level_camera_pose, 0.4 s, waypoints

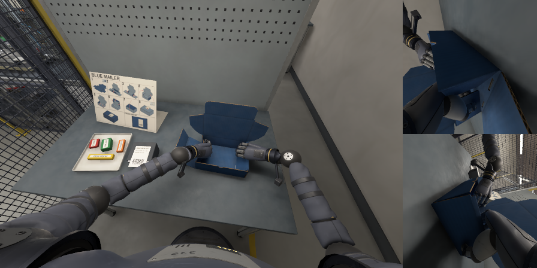R 219 639 387, -13 80 59, -98 -20 5, 36, tips 15 23 124, 21 77 125, 4 71 124, -12 72 122, -28 74 109. L 13 649 436, 1 58 82, -98 -16 13, 0, tips 18 -40 123, 21 -53 126, 5 -49 124, -12 -45 120, -28 -48 109. Base. Head 4 51. Camera 679, 0 78 63, 100 0 0
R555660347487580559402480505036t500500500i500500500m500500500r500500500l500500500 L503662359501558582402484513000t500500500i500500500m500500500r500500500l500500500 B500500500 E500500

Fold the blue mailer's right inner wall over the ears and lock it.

R556661347493581558402485509017t501513498i500491499m500491499r500495500l500494500 L503663359501558582402483513000t500473487i498520490m500507496r501502499
